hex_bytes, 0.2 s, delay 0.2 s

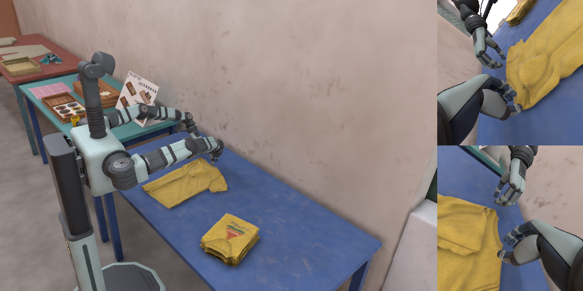R -17 1076 1644, -8 99 7, 3 -7 100, 20, tips 13 23 104, 17 55 105, 3 56 105, -11 56 102. L -110 1084 1764, -2 100 -6, -75 3 67, 17, tips 13 -25 104, 18 -54 105, 3 -54 105, -10 -54 102. Base. Camera 1151, 1 51 86, 100 -2 0

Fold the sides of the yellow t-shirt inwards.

7A06F2792815814739C1080080080080080080080080080080080080087080B7858088237FCCBC800800800800800800800800800800800800800800800
